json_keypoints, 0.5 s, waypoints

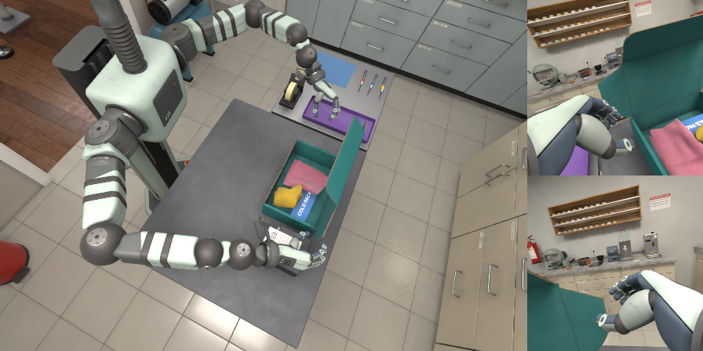R 676 -292 245, 45 76 -46, 89 -42 17, 36, tips 13 15 105, 17 64 106, 4 64 105, -11 64 102. L 619 151 208, 11 -60 -79, -99 3 -16, 36, tips 13 -15 105, 18 -64 105, 3 -64 105, -10 -64 102. Base. Camera 562 -490 929, -9 44 -89, 95 30 5
{"right": {"points": [621.8, -384.2, 300.4, 650.8, -280.6, 240.2, 700.5, -304.1, 249.5], "thumb": [12.6, 15.2, 104.6], "index": [17.4, 63.7, 105.7], "middle": [3.7, 63.6, 105.3], "ring": [-10.6, 63.8, 101.9]}, "left": {"points": [606.3, 223.1, 303.8, 591.7, 152.3, 204.0, 647.3, 150.6, 213.0], "thumb": [12.7, -14.8, 104.5], "index": [17.8, -63.6, 105.3], "middle": [3.1, -63.7, 105.1], "ring": [-10.1, -64.1, 102.3]}, "base": [0.0, 0.0, 0.000]}

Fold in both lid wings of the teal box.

{"right": {"points": [621.8, -384.5, 300.2, 651.1, -281.0, 240.1, 700.9, -304.8, 249.5], "thumb": [12.4, 15.8, 104.5], "index": [17.4, 63.3, 105.4], "middle": [3.5, 63.4, 104.8], "ring": [-10.5, 63.5, 101.8]}, "left": {"points": [715.6, 269.8, 298.0, 715.4, 163.3, 236.0, 770.4, 172.6, 245.7], "thumb": [13.0, -14.5, 104.5], "index": [17.8, -63.2, 105.1], "middle": [3.1, -63.7, 104.9], "ring": [-10.1, -64.2, 102.2]}, "base": [-0.1, -0.1, 0.001]}
